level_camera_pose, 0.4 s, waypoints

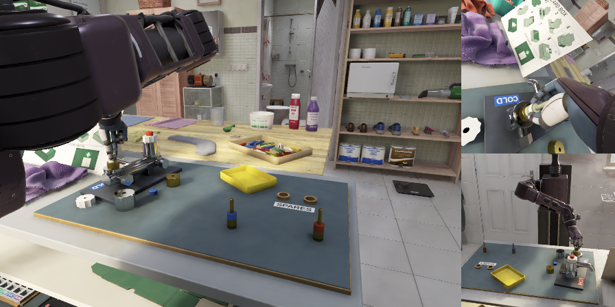R -326 231 744, 0 100 0, -25 0 97, 13, tips 13 26 104, 21 51 105, 5 53 105, -8 34 51, -18 33 46. Base. Camera 1155, 0 30 95, 100 1 0
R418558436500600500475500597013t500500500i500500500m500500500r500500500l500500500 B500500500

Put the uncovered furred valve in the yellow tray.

R418551436500600500475500597000t502519492i498489496m499489495r500500498l500500498
